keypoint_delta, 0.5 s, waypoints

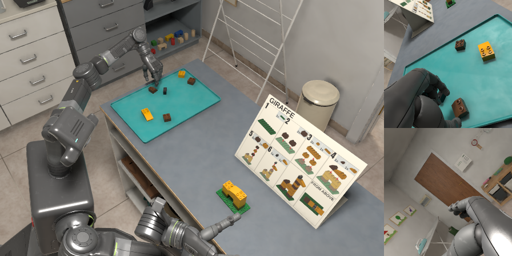R 120 749 336, 97 -6 25, 24 -11 -96, 96, tips 15 -12 123, 21 106 124, 4 106 125, -13 107 122, -28 104 102. L -191 1114 1287, -6 100 -7, -74 1 67, 28, tips 15 -17 124, 15 -77 125, 6 -43 74, -10 -40 66, -21 -39 60. Base. Camera 1174, 0 75 66, 100 0 0

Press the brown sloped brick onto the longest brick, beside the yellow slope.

R500500500500500500500500500t500500500 L502499499504501496497501502t500500500i500500500m500500500r500500500l500500500 B500500500
